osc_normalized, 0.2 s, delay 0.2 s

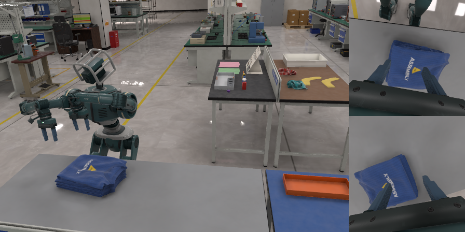R 491 -72 1075, 17 16 -97, -17 -97 -18, 73. L 322 29 1073, 4 12 -99, 0 99 12, 73. Base. Camera 1715 1112 1875, -86 -30 -41, -30 95 -4

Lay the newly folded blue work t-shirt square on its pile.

[-0.157, -0.124, 0.063, 0.007, 0.003, -0.113, -0.67, -0.078, 0.134, 0.049, -0.038, -0.020, 0.000, -0.66, 0.000, 0.000, 0.000]
